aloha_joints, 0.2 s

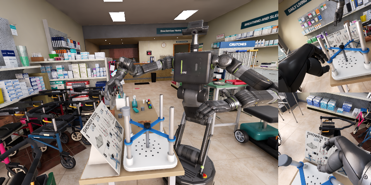R joints 78 28 -60 67 48 -74 88, 691 -184 350, 23 47 -85, 73 -66 -17, 57, tips 14 11 124, 24 83 125, 6 83 125, -10 40 66, -21 39 60. L joints 13 57 -22 110 96 -30 -24, 461 201 248, 27 -54 -80, -71 45 -54, 13, tips 15 -33 124, 21 -60 125, 4 -60 125, -12 -61 121, -28 -63 110. Torso joints 363. Base. Camera 1100 361 552, -72 -64 -26, -66 75 -4
[0.221, 0.995, -0.376, 1.926, 1.669, -0.519, -0.422, 0.13, 0.015, -0.033, 0.124, 0.021, -0.060, 0.125, 0.004, -0.060, 0.125, -0.012, -0.061, 0.121, -0.028, -0.063, 0.110, 1.355, 0.486, -1.054, 1.167, 0.838, -1.299, 1.529, 0.59, 0.014, 0.011, 0.124, 0.024, 0.083, 0.125, 0.006, 0.083, 0.125, -0.010, 0.040, 0.066, -0.021, 0.039, 0.060, 0.363, 0.000, 0.000, 0.000]

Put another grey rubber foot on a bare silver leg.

[0.221, 0.996, -0.376, 1.926, 1.669, -0.520, -0.422, 0.13, 0.015, -0.033, 0.124, 0.021, -0.060, 0.126, 0.004, -0.060, 0.125, -0.012, -0.060, 0.122, -0.028, -0.063, 0.110, 1.267, 0.630, -1.005, 1.289, 0.886, -1.291, 1.586, 0.59, 0.014, 0.011, 0.124, 0.024, 0.083, 0.125, 0.006, 0.082, 0.125, -0.010, 0.040, 0.066, -0.021, 0.039, 0.060, 0.363, 0.000, 0.000, 0.000]
